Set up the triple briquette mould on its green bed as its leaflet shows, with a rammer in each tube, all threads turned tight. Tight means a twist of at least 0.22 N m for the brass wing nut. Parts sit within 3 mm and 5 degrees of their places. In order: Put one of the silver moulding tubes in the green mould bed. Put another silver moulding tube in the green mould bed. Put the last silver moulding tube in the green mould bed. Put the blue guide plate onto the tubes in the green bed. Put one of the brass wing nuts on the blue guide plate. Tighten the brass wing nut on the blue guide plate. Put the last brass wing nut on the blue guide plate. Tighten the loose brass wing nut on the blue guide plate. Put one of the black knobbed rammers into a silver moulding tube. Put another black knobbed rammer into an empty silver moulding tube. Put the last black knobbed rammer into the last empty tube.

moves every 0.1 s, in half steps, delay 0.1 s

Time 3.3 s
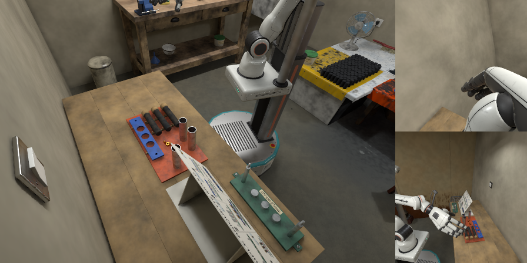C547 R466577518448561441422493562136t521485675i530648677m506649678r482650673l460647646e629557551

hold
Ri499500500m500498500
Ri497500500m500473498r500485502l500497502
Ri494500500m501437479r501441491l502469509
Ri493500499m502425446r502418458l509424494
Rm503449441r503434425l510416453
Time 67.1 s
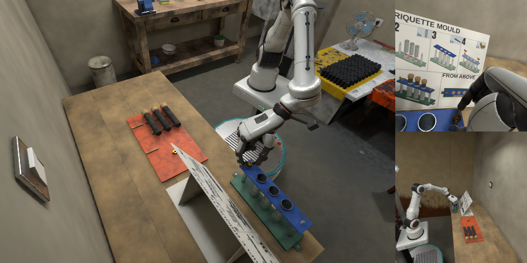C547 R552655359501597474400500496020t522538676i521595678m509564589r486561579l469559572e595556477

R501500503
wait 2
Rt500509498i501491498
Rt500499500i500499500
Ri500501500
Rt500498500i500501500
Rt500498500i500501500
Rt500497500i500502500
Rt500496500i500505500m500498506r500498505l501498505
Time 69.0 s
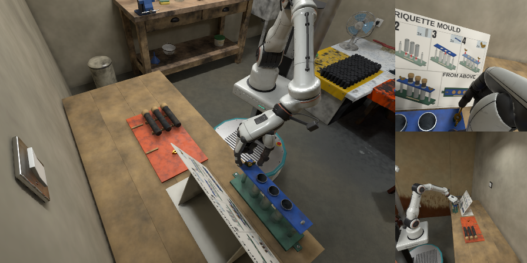C547 R552656359501597474400500496031t521530677i521603678m509561605r486558593l469556582e595556477

R512492483
R519492480l501499501
R523494486l500499501
R517498507
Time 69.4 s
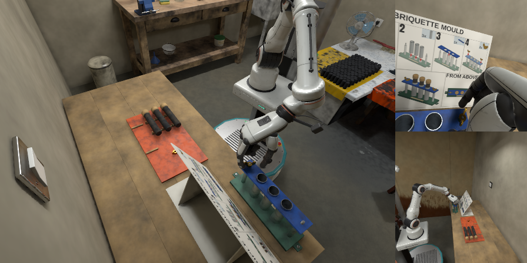C547 R554655356501597474400500496031t521530677i521603678m509561605r486557594l470556584e596557475

R503498529
R499498543
R509498545
R524498536
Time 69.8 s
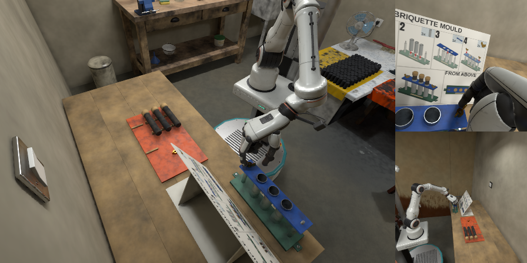C547 R556655360501596474400500496031t522530677i522603678m509562605r486557594l469555584e597555479

R537498520
R541498500
R537500481i500496499
R521500466i500495499
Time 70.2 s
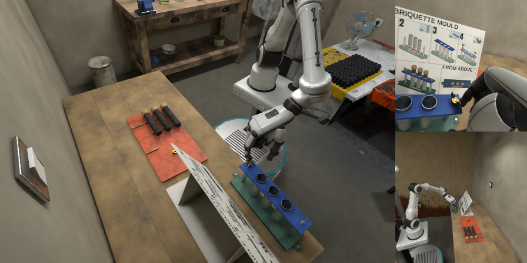C547 R563655364500596474400499496032t522530677i521606678m509562605r486557594l469555584e599553482

R503498458i501494499
R483498462
R465498474
R457498493i501501501
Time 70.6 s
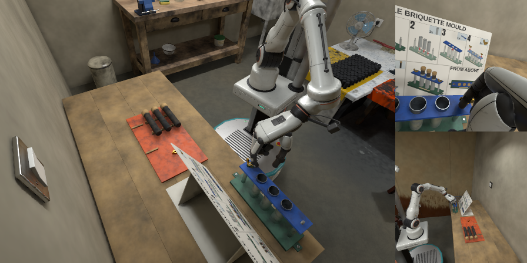C547 R564655357500597475400499497029t522530677i521599677m509562605r486557594l469555584e599556475

R456498512i500504501
R467500531i500506502
R484500543i499507501
R504500545
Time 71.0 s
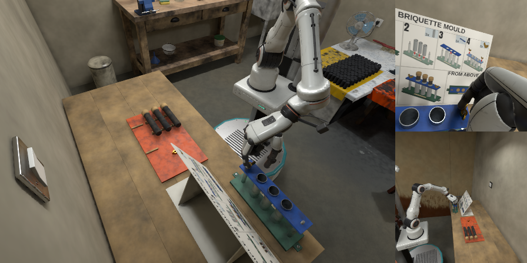C547 R557655358501597474400500496029t522530677i523599678m509562605r486557594l469555584e597556476

R523500538i498503500
R534498521i498500500
R540498502i499498500
R536500483i500495499
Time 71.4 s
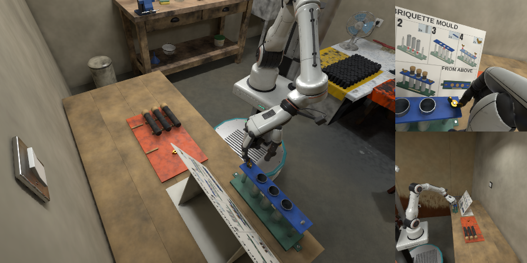C547 R560655365501596473400500496033t522530677i521608679m509562606r486557594l469555584e598553482

R525500467i500494499
R504498460i501493499
R483498458
R467498471
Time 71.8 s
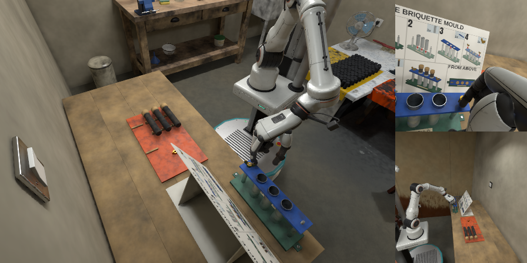C547 R565655359500597474400499497031t522530677i520603678m509561605r486557594l469555584e599556477

R457498488i501501500
R457500510
R463500530i500505501
R480498541i500506501
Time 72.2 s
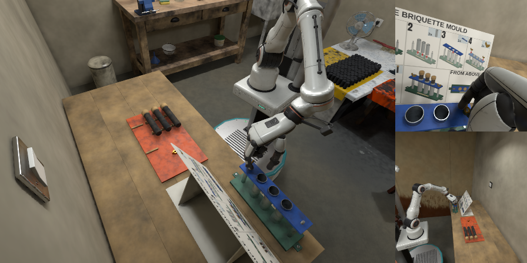C547 R558655356501597475400500496028t522530677i522598677m509562605r486557594l469555584e597557475

R501498548i499506501
R520500539
R535500524
R540498504i499498500
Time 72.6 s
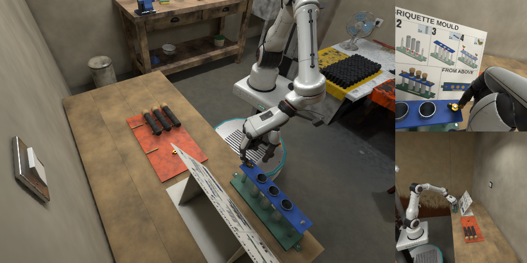C547 R558656364501596473400500496032t522530677i522606679m509562606r486557594l469555584e597554482

R537498485i500496500
R524500469i500494499
R507500457i501492499
R488498456
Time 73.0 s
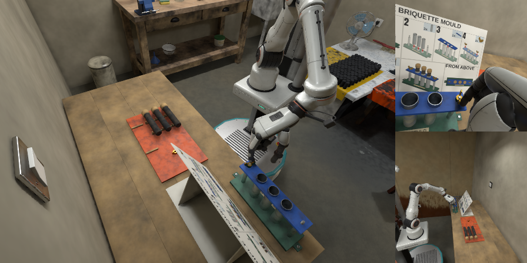C547 R565656362500597474400499497032t522530677i519606678m509562605r486557594l469555584e599555479

R468498469
R457498488i501500500
R455500509i501503501
R464500528i500505501
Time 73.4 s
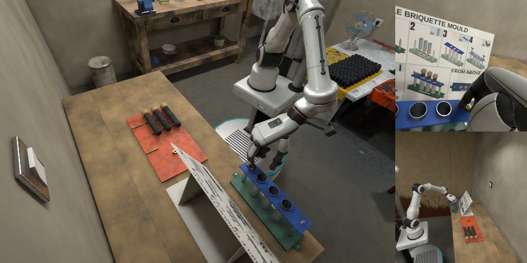C547 R561656355500597475400500496028t522530677i522597677m509561605r486557594l470555584e598557474

R478498541i499506501
R498498545i499505500
R519500541i499503500
R522500529i499501500
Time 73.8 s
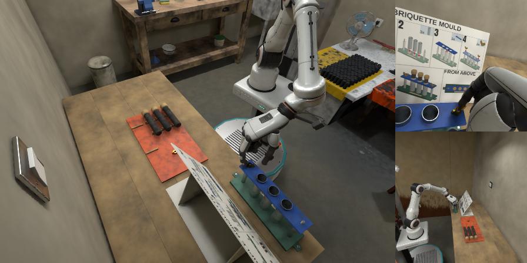C547 R556656362501597474400500496031t522530677i522604678m509562606r486557594l470555584e597554480

R513498514i499498500
hold
Ri499495499
hold
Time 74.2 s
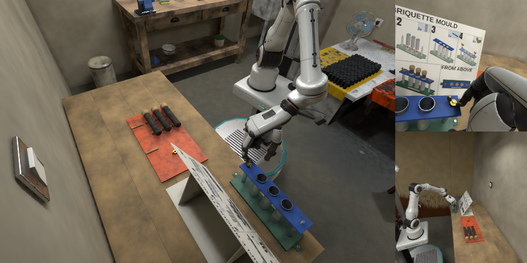C547 R559656365501596474400499496033t522530677i521607679m509562606r486557594l470555584e598553482

R509498499i500494499
R528498497
R535498485i501494500
R528498471
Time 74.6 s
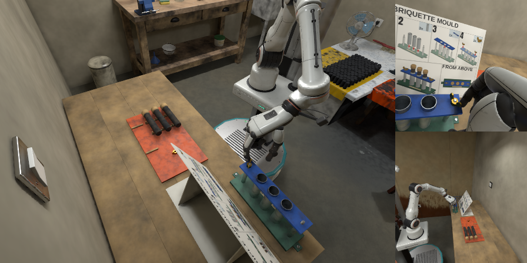C547 R562656365501597474400500496032t522530677i520605678m509562605r486557594l470555584e598553482

R509498463i501494499
R491498461
R476498470
R466498488
